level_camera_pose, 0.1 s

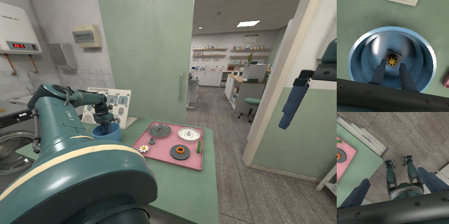R 241 96 123, 0 100 0, 59 0 -81, 110. L -387 403 597, -1 100 0, 95 1 -31, 30. Base. Head 54 24. Camera 473, 0 41 91, 100 0 0
R560524281500600500559500419110 L403601399499600500595501469030 B500500500 E500500

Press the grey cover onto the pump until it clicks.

L408591399499600500595501469035
